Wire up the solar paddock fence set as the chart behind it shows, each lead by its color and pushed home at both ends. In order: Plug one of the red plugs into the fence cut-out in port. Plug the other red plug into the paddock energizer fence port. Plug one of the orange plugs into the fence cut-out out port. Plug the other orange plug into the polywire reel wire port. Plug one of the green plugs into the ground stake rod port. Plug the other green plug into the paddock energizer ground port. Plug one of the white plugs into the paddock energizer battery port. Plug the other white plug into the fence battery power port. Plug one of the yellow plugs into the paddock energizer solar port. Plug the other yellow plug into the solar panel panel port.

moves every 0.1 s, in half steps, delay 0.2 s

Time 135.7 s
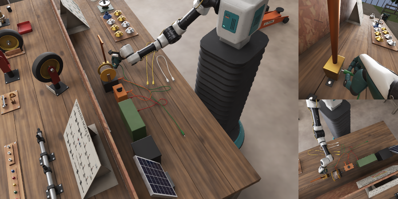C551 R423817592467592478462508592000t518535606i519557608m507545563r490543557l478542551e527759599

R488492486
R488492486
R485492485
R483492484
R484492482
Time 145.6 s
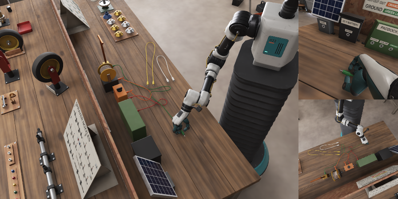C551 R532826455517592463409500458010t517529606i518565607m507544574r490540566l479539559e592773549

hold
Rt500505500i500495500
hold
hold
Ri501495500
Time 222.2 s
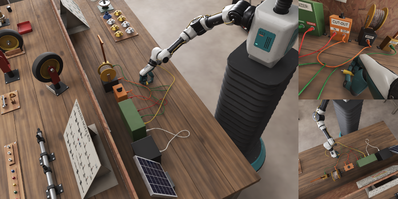C551 R481827555508591460402500480001t518535605i519557606m507544572r490540563l479539557e570746601

Rm500500497r500500497
Rt501503498i501496498m500500497r500500497l500500498
Rt501504498m500500497l500500498
R503494497t500506497i501494497m500500497r500501497l500500498
R503474499t500503499i500497499m500500497l500501498
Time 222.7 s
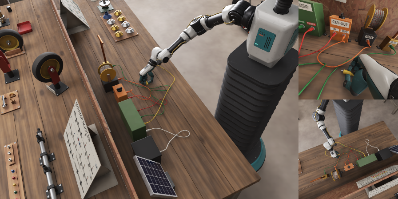C551 R481827555508591460402500480001t518534605i519557607m507544567r490540559l479540554e570746601

R501452498t500502499m500501498
R502454496500506500500r499502499
R506470492501512498500l500501500
R506484490501518498500
R506486490500522500500
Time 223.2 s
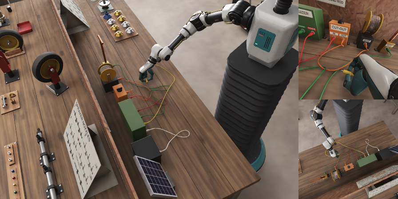C551 R481820555507591460401500484002t518534606i518558608m507545564r490542557l478541552e570741605

R506488490500526500500m500500501
R507488488501530498500
R507490488501536498500
R508488486503542499500
R509488484503550499500
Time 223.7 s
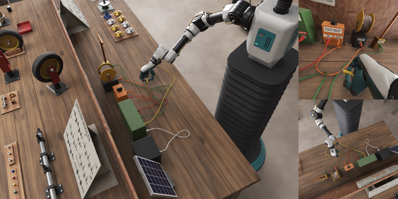C551 R482818553499592460400502507002t518534606i518558608m507545564r490543557l478542552e574744606

R508486480501556498500t501503499i501496498
R509486478499560497500t500504498i501495497m500500499
R509486478501560498500t500505498i501494497l500500499
R508488480502560496500t500506497
R507490479500562496500t501507497i501493496m500500499r500501499
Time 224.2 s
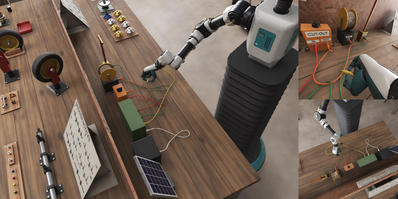C551 R484815549482592465414503552002t518534606i518557607m507545564r490543557l478542552e580755598

R507490477500562496500
R507490477500560496500t501509496i501492496
R509490478500560496500
R509492478500560496500
R507492477500560496500
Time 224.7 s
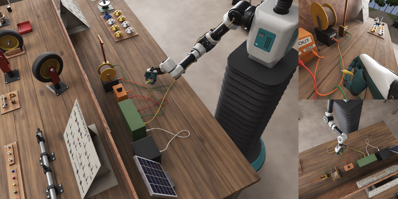C551 R485813545470593477452506587001t517535606i518557607m507545563r490543556l478542551e580767577

R507490479499560497500
R507490479499560497500
R507490479499560497500t501507497i501493497
R506492481499550497500t501504498i501495498
R506492485499538497500t501503499i501496499
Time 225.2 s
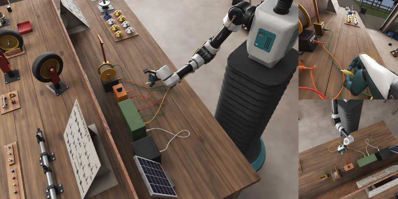C551 R486811540464593493501508600001t517535606i518557608m507545563r490543556l478542551e574769555

R505494493498522499500i501496498
Rm500500501r500499501l501500501
hold
hold
hold
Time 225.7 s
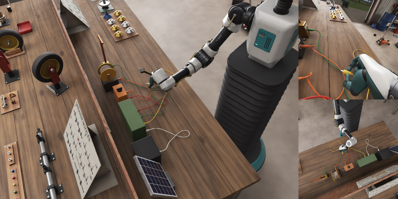C551 R487811539464593499519509598002t518534606i519557608m507545564r490543557l478542551e571767549

hold
hold
R502498501
R501498503
hold
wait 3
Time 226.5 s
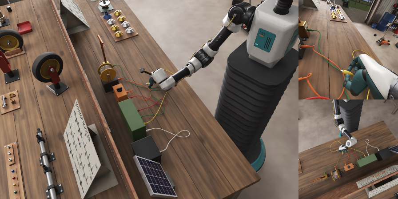C551 R486811539464593499519509598002t518534606i519557608m507545564r490542557l478542552e571767550

B503505505
B509513515
B516523526
R503496488 B522533536
R501496487503500499500 B527542545
B531549554
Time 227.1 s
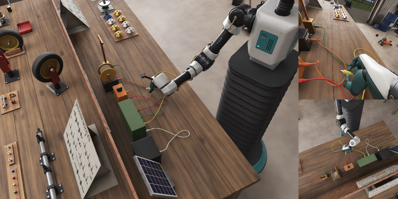C551 R487811520465593496512509599002t518534606i519557608m507545564r490542557l478542552e571768534

B534554559
B535557562
B536560564
B536559564
R504496502 B535556561
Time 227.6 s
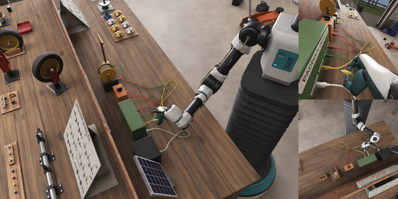C551 R500811454467594489491508599002t518534606i519557608m507545564r490542557l478542552e578767487

B533552557
B529546551
B525538543
B519529532
B513520522
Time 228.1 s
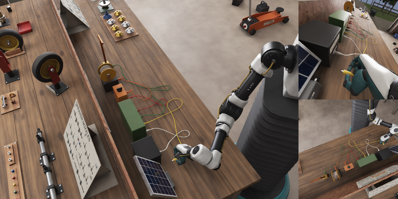C551 R523811398469594483472508596002t518534606i519557608m507545564r490542557l478542552e593767446

B506510511
hold
hold
hold
hold
